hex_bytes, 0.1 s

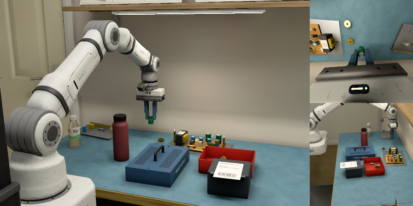R -24 443 1544, 0 100 1, -95 0 32, 21. Base. Camera 546, 0 24 97, 100 2 0

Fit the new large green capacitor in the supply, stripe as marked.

8356CA7FA8018005BFFFF800800800
